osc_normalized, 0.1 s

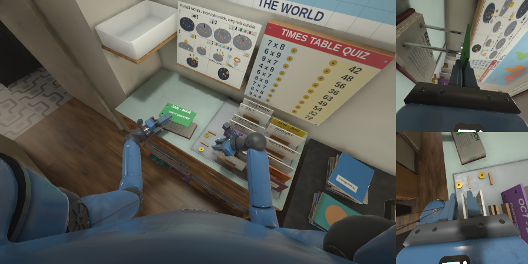R 460 -53 124, 30 57 -77, 88 -47 0, 24. L 609 205 123, 72 -70 1, -1 0 100, 8. Base. Camera 98 6 821, 52 4 -85, 8 -100 0

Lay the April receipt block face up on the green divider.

[0.002, -0.002, -0.067, 0.000, 0.000, 0.000, 0.48, -0.005, -0.003, -0.024, 0.000, 0.000, 0.000, 1.00, 0.000, 0.000, 0.000]
